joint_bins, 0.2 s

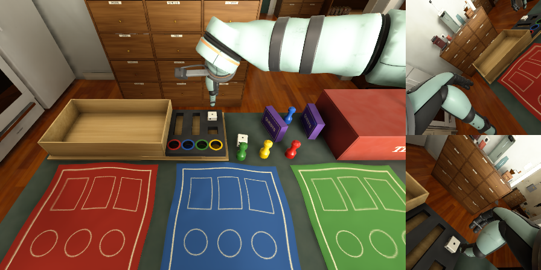R joints 125 41 -95 81 -128 79 -125, 677 -25 93, 0 0 -100, 100 -5 0, 35, tips 13 15 104, 17 63 105, 3 63 105. L joints -27 83 86 129 131 -107 63, 378 414 198, 0 0 -100, -100 0 0, 81, tips 13 10 103, 18 -89 104, 3 -90 105. Torso joints 93. Base. Head 0 28. Camera 266 2 400, 66 0 -75, 0 -100 0

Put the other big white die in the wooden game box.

131 129 129 127 131 130 124 112 128 128 128 128 128 128 128 128 128 128 128 128 128 128 128 128 255 128 128 128 128 128 128 128 128 128 128 128 128 128 128 128
